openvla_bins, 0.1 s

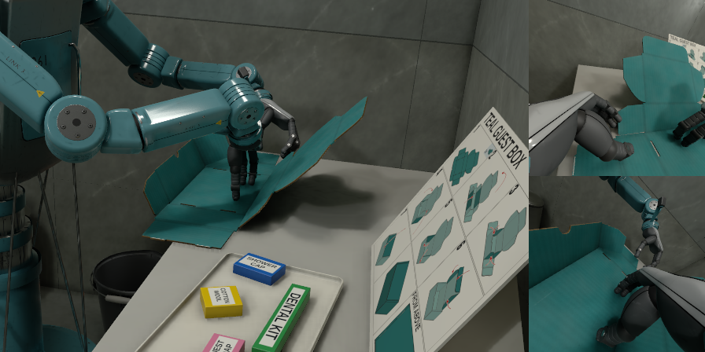R -48 21 1225, -6 94 34, 21 -32 92, 70, tips 14 6 124, 21 88 125, 4 94 125. L 18 -65 1400, -22 83 -52, -97 -21 9, 42, tips 15 -19 125, 21 -75 125, 4 -75 125. Camera 456, 7 -94 -34

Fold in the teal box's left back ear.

128 128 128 128 128 128 191 128 128 128 128 128 128 128 128 128 138 129 131 124 119 133 110 128 128 128 128 128 128 128 128 128
